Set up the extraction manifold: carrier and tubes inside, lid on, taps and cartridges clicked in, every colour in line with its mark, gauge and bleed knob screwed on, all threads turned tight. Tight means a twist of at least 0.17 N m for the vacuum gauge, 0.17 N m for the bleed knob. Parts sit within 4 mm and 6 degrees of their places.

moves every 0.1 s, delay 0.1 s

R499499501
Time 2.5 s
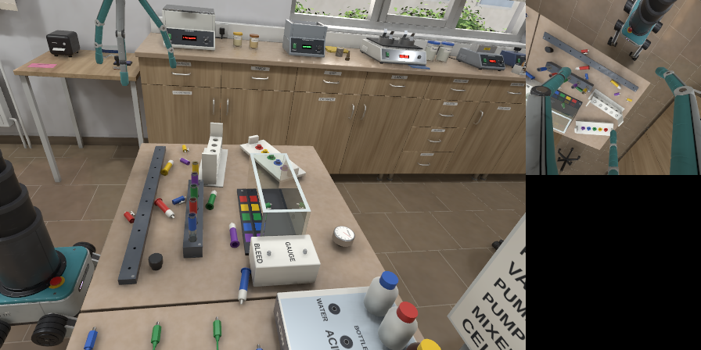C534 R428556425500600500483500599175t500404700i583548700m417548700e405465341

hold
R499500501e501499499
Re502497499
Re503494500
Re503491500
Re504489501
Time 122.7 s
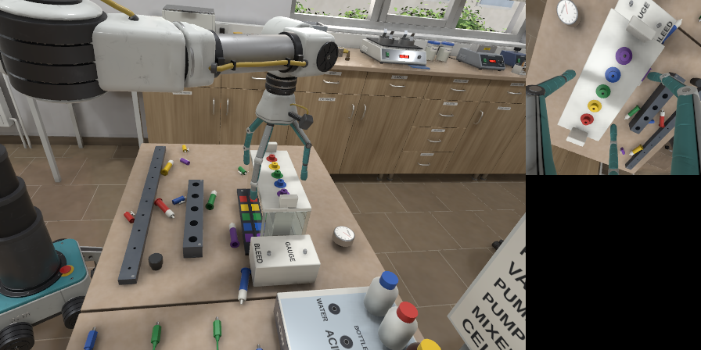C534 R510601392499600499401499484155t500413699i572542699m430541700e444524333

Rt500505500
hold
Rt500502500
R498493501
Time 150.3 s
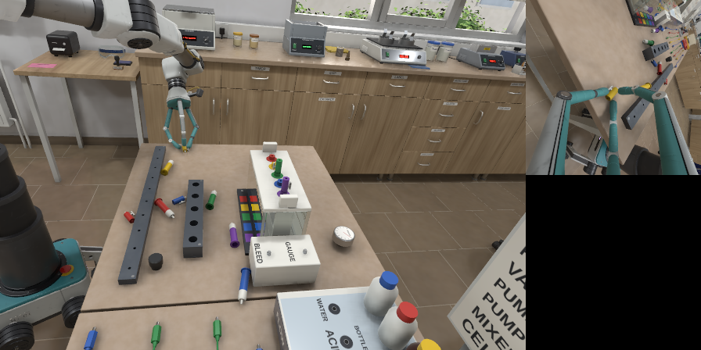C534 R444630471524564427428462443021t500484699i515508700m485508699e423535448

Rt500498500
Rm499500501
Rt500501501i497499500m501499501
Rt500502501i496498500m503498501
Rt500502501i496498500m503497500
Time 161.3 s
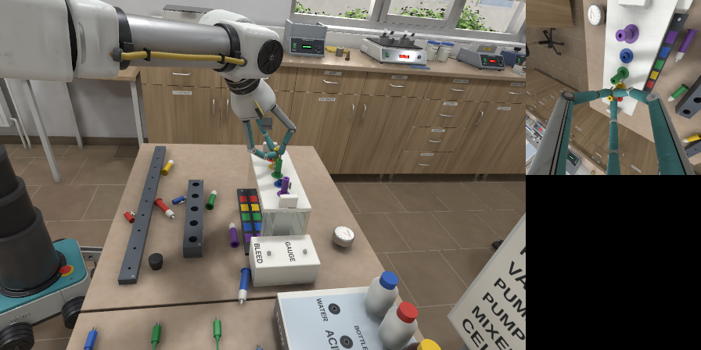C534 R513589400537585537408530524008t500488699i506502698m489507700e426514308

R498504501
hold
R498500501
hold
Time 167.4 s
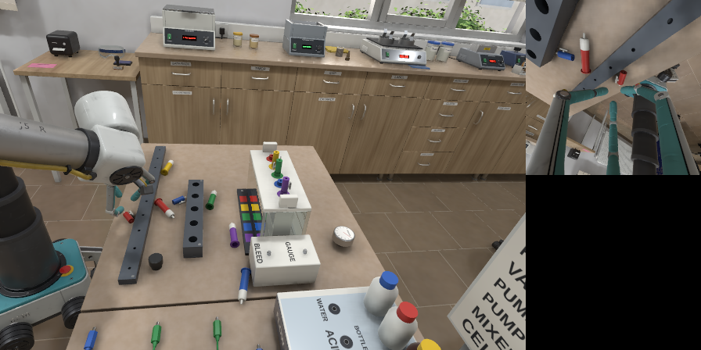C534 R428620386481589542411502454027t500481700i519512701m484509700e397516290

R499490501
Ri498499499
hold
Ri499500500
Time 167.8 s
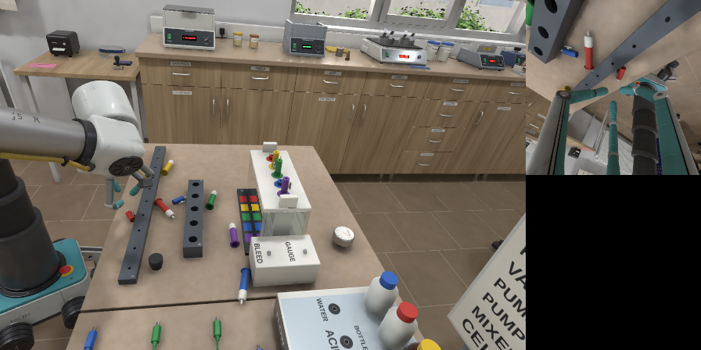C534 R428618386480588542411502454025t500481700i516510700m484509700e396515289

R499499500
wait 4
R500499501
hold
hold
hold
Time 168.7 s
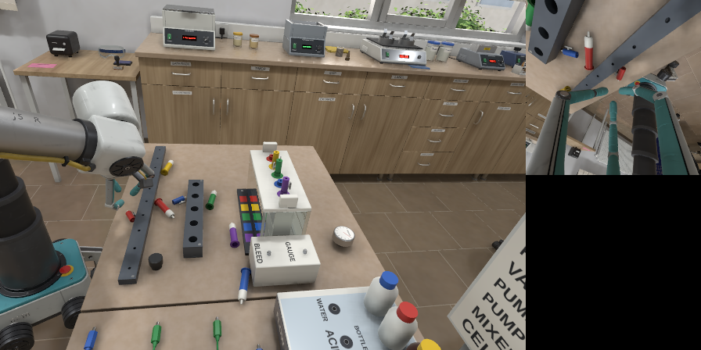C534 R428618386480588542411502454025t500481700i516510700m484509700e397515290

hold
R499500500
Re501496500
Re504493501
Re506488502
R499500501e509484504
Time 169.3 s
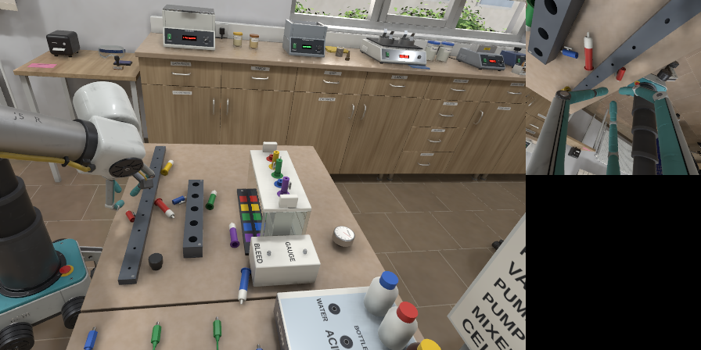C534 R428618386480588542411502454025t500481700i516510700m484509700e397514290

Re510481505
Re510481505
R498499501e511481505
Re510482505
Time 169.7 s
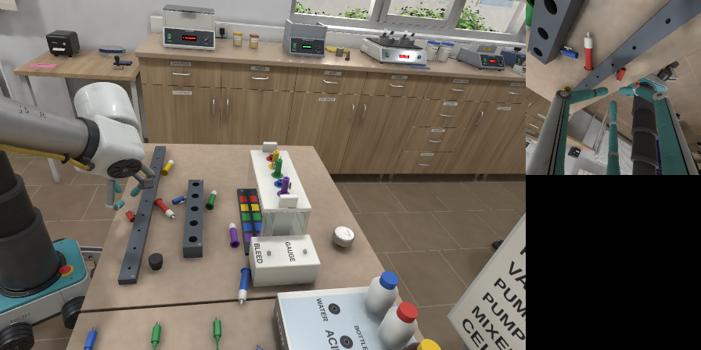C534 R428618386480588542411502454025t500481700i516510700m484509700e402507292

Re511482506
Re511482506
R499498500e511481506
Re511482507
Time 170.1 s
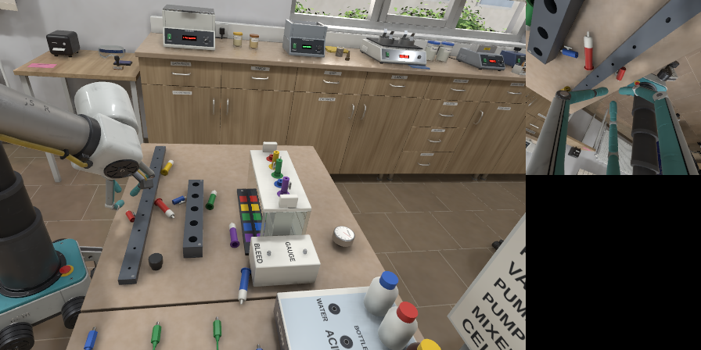C534 R428618386480588542411502454025t500481700i516510700m484509700e406501294

hold
Re505491503
hold
hold
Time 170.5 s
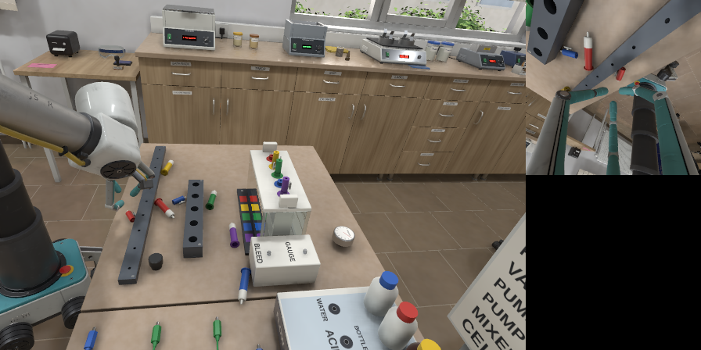C534 R428618386480588542411502454024t500481700i516510700m484509700e408498295

hold
hold
R497497502496496493500t500501500i499499500m501499500
R495497503493492487500e504494501
R492497506487486480500e511494506
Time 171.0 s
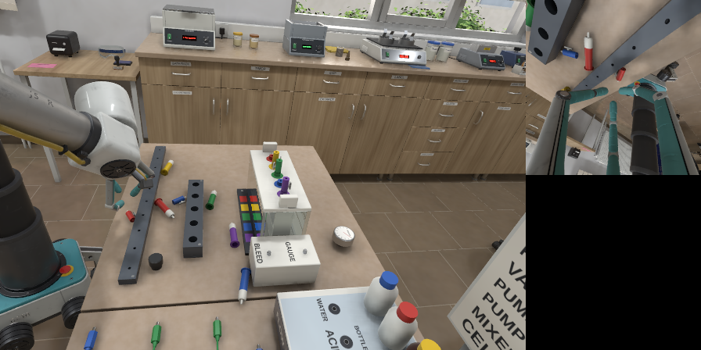C534 R428618386483590540412504452023t500482700i516509700m484509700e408497295

R490497507483482475500e518497511
R490498509479478472500
R490498510475476470500
R491498512472475470500
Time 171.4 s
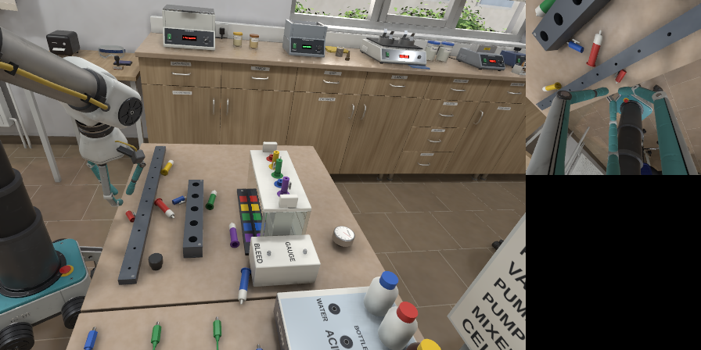C534 R426618387498597523424514436022t500482700i515509700m485508700e414496299

R492498514469475471500
R492498515467475473500
R490499514465476476500
R489500512465478480500
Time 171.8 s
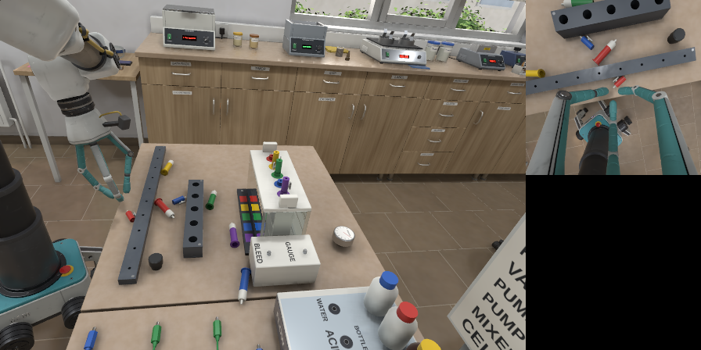C534 R425619389530595490454505411022t500482700i515509700m485508700e442510332

R489501510465480483500
R490501508468483486500e514538609
R493501506473487490500e506523592
R496500503480491493500e503509567
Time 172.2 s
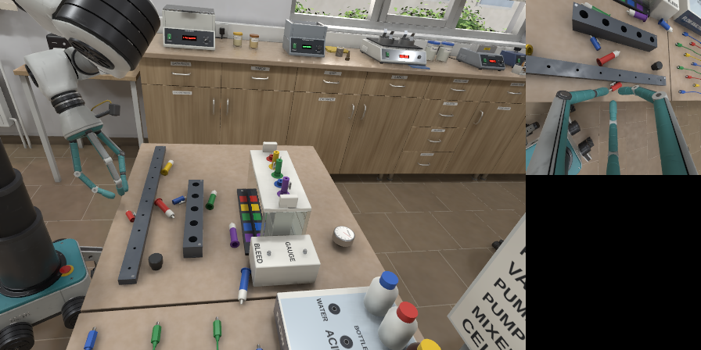C534 R423618390551579466473477406022t500482700i515509700m485508700e450524370

Re500502538
R499499499494498498500
R499499499
hold
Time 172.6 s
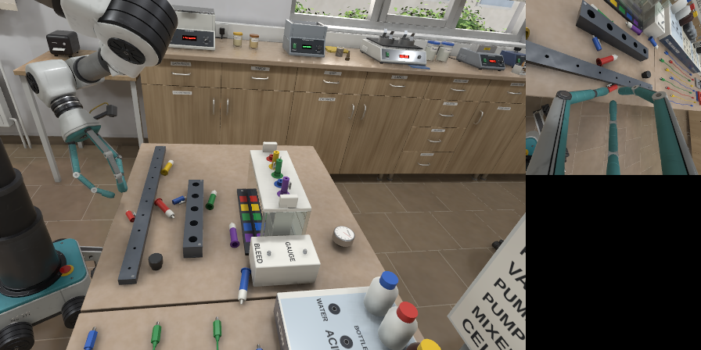C534 R423618390557571459478466409022t500482700i515509700m485508700e450525380

hold
R502495497504503506500t500499500i501501500m499501500
R505491493509505512500t500497500i503501500m498502500
R510488487514508520500e507442417
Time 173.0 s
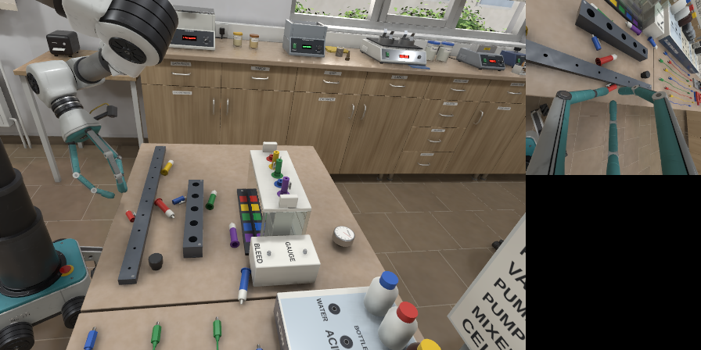C534 R424618390554574459477466409023t500482700i516509700m484509700e451521374

R512488482517510525500
R513489480519512528500
R514491480520513530500
R515494480520513531500
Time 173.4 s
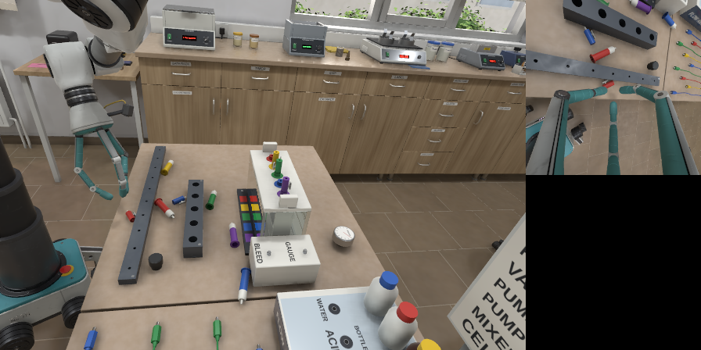C534 R426616384526592470474476406028t500480700i518510700m483510700e445501336

R516499482519512529500
R515503484517511526500
R512506490512508518500
R507508495507505510500
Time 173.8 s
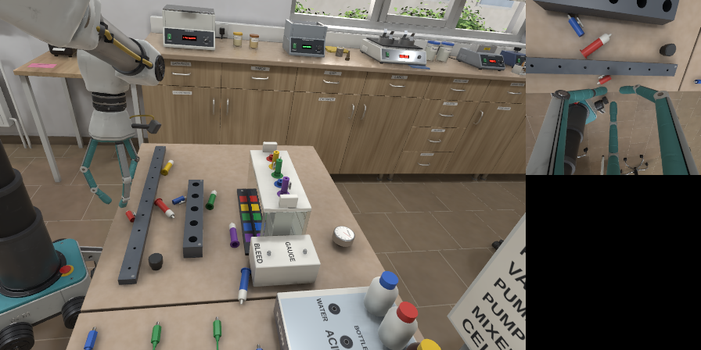C534 R429616379491599488467486407028t500480700i518510700m483510700e428498311

R502506499
R499504500
hold
hold
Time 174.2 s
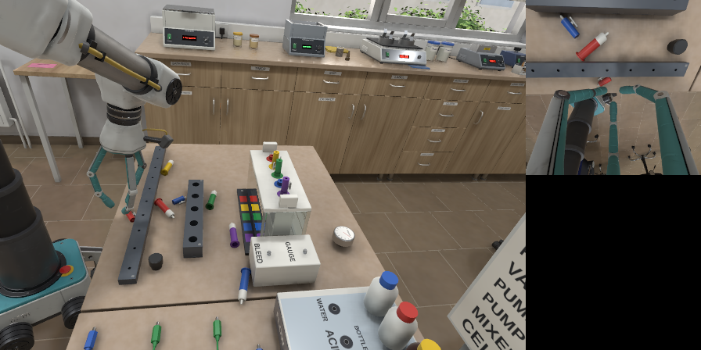C534 R430619378485599493465488407028t500480700i518510700m483510700e427498311

hold
R498507501503499500500t500502500i498499500m501499500
R498515501506499500500t500505499i494497498m506496498
R498521501506499500500t500502500i498500500m501499500
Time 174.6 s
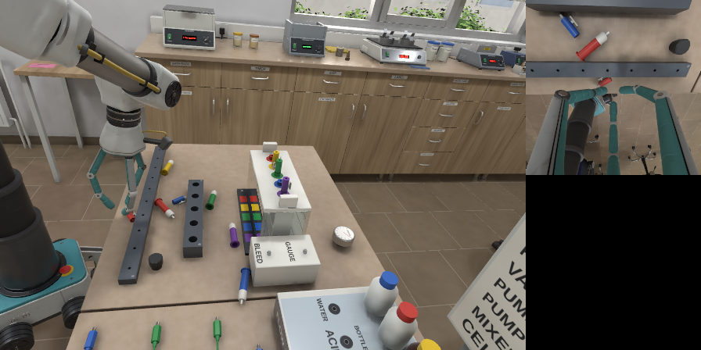C534 R429620379485599494466489407026t500481700i517509700m483510700e427499310

R499522500
R499517501i502501501
R499511501t500499500e501506503
hold
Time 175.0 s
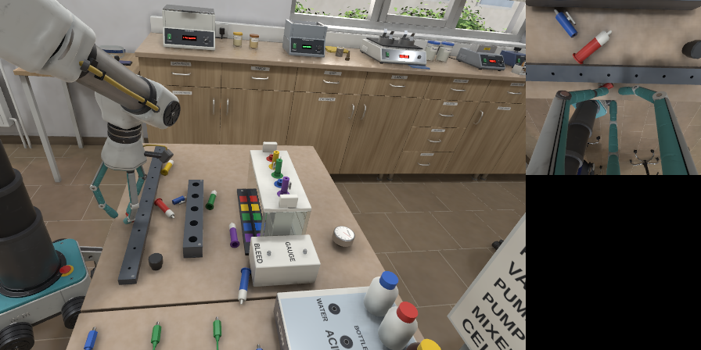C534 R430627379485599498466493406022t500483699i516509699m484509700e428500312

hold
R496502500
R495502503t500497501
R492502506t500497502
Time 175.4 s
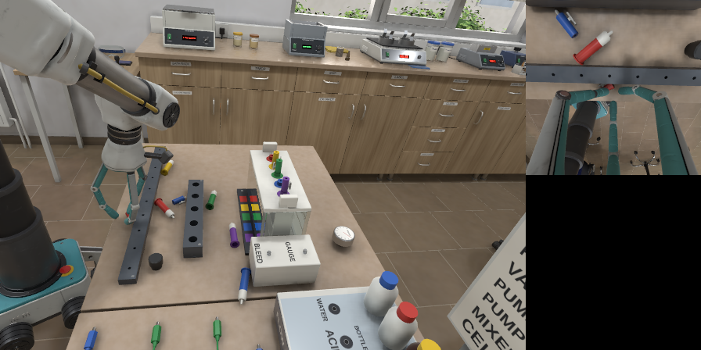C534 R430627380486599499466494406022t500484698i516509699m484509700e428501311

R489502509t500495502
R487501511t500494503
R487501512t500492503
R489501511t500491503
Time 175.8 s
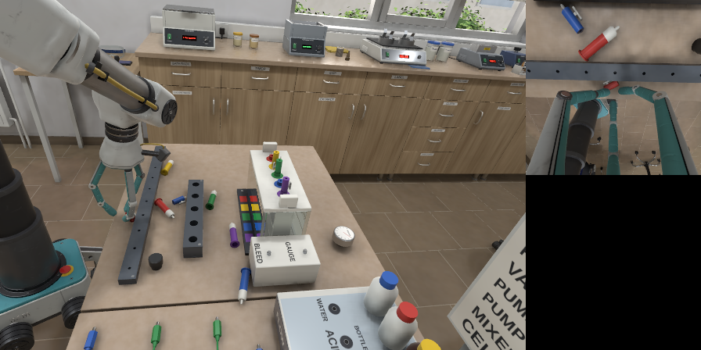C534 R427627383486599499466494406021t500486698i516509699m484509700e430501313

R491501509
R494491506
R496480504t500503499
R497475502t500504499
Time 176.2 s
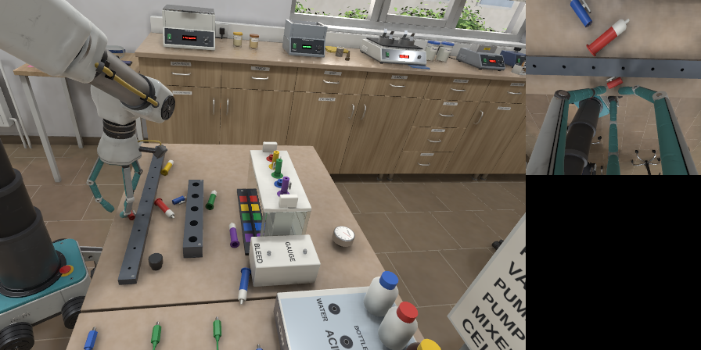C534 R425626385485599498466494406026t500478701i516509699m484509700e431501314

R498476500t500504499
R499483500
hold
hold
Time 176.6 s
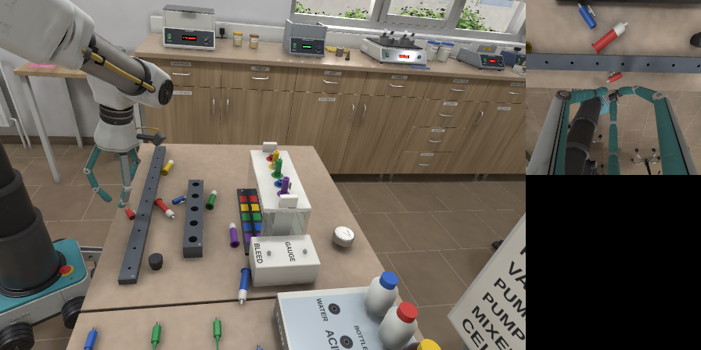C534 R425620385485599498466494406024t500481700i516509699m484509700e428500312

hold
hold
B500499499
B497492490
B491479475
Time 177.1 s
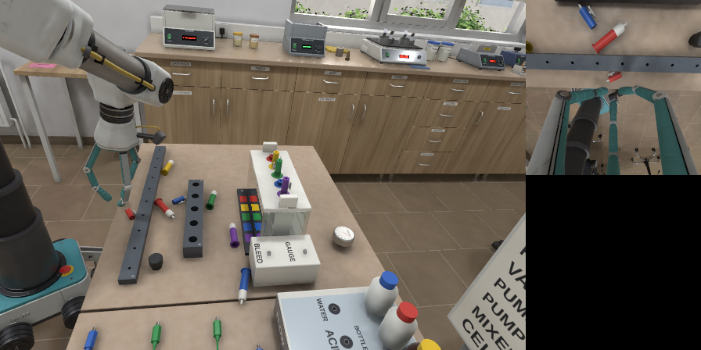C534 R425619385485599498466493406024t500481700i516509699m484509700e427500309

B485465459
B482456448
R501501494 B480454445
B481457448
